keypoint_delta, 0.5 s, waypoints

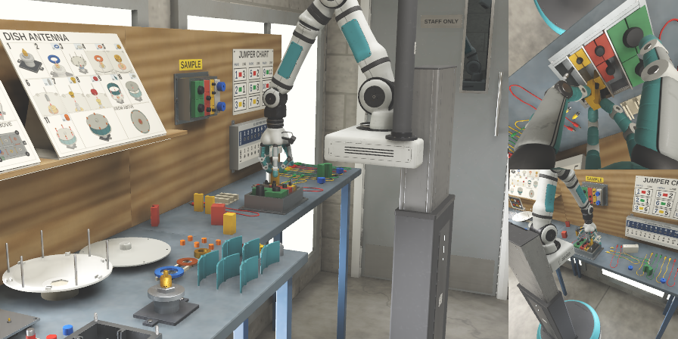R 76 420 2176, 1 100 3, -94 0 33, 26, tips 0 -20 147, 97 -31 140, 11 16 146, -14 18 147, -97 -32 141. Base. Camera 540, 0 19 98, 100 0 0

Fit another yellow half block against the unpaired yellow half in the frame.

R500530500484499506513499496t500503498i500500500m496500499r505496497l500500500 B500500500
